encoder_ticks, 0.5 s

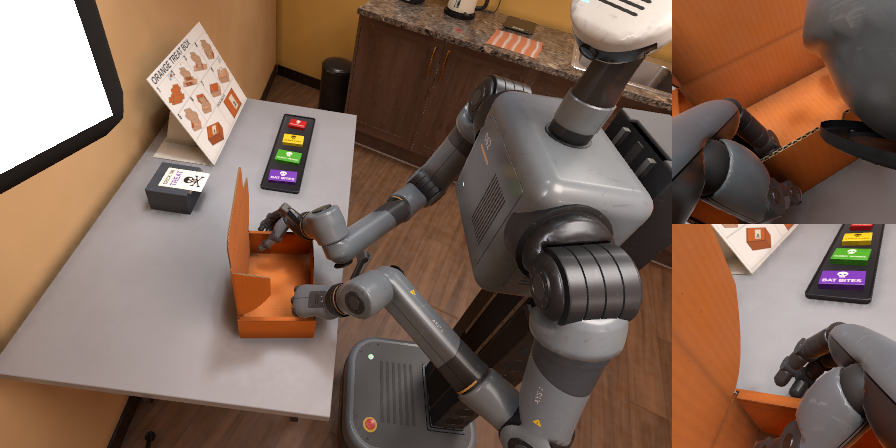R joints 9 14 -47 101 -31 -92 150, 537 -101 57, 66 21 -73, 10 -98 -18, 50, tips 17 10 123, 26 76 123, 6 76 124, -15 73 122. L joints -15 24 -42 127 -5 -64 54, 396 55 29, -5 -33 -94, -100 -2 6, 0, tips 17 -38 123, 24 -52 123, 6 -50 123, -13 -48 120. Torso joints 713. Base. Camera 400 525 804, -4 -69 -73, -99 -7 12
2147,2205,1510,3193,1700,1003,3755,50,17,10,123,26,76,123,6,76,124,-15,73,122,1882,2318,1571,3493,1987,1314,2657,0,17,-38,123,24,-52,123,6,-50,123,-13,-48,120,713,0,0,2048

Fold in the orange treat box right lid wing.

2144,2189,1724,3425,2026,828,3511,89,17,-9,123,28,96,125,6,96,125,-17,96,121,1883,2316,1570,3471,1988,1322,2658,0,22,-74,104,23,-34,115,6,-42,119,-12,-45,118,713,0,0,2048
